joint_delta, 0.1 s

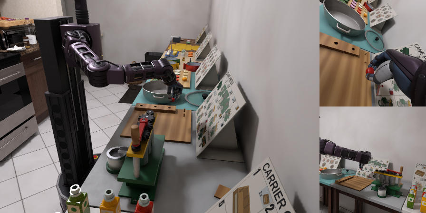R joints 69 50 -69 84 97 -62 -36, 553 -180 975, 0 0 -100, 47 88 0, 14, tips 13 25 104, 20 52 105, 5 52 105, -9 35 47, -18 35 43. Torso joints 705. Base. Camera 626 -1180 1408, -12 89 -43, 99 14 2

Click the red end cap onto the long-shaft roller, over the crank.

R503584530524520480515486t501516494i499492497m500491496r500500500l500499501 B500500500
